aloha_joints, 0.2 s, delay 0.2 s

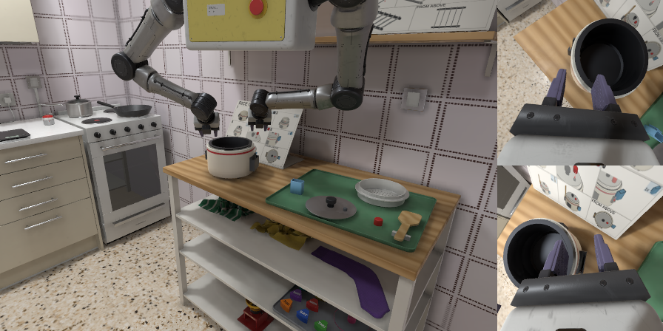R joints 42 1 -96 87 -1 -66 -104, 407 171 1065, 62 34 -71, 48 -88 -1, 45. L joints 12 61 -86 130 -25 -90 -61, 238 315 1062, 62 34 -71, 48 -88 0, 44. Torso joints 671. Base. Camera -773 -401 1372, 83 44 -35, 47 -88 0
[0.205, 1.066, -1.508, 2.263, -0.439, -1.564, -1.067, 0.47, 0.738, 0.016, -1.675, 1.520, -0.020, -1.159, -1.821, 0.48, 0.671, 0.000, 0.000, 0.000]

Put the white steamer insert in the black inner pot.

[0.205, 1.063, -1.508, 2.263, -0.439, -1.566, -1.068, 0.47, 0.738, 0.018, -1.676, 1.522, -0.021, -1.159, -1.821, 0.48, 0.671, -0.013, -0.051, -0.182]
